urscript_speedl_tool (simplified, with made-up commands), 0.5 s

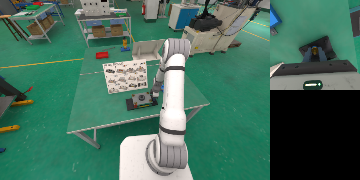R 182 767 546, 0 100 0, -14 1 -99, 24. Base. Camera 1601, 0 76 65, 100 0 0

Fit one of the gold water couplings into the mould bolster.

speedl(in_tool([0.000, -0.003, 0.000, -0.01, -0.01, 2.06]), a=5)
rq_move(253)
set_base([0.000, 0.000, 0.000])
